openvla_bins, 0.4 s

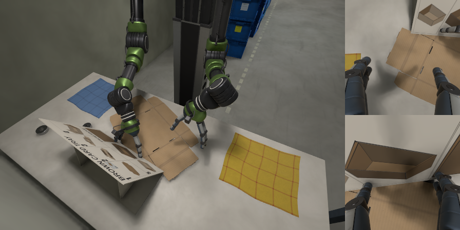R -204 145 734, -20 84 50, -81 -43 40, 126, tips 0 -75 146, 12 75 146, -12 74 147. L 63 85 655, -19 84 50, -83 -41 38, 126, tips 0 75 145, 12 -74 146, -12 -74 147. Base. Camera 693, -2 -66 -76

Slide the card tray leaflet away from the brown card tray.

125 136 121 128 128 128 255 128 128 128 128 127 128 128 128 128 124 132 125 128 128 128 255 128 128 128 128 128 128 128 128 128 128 128 128
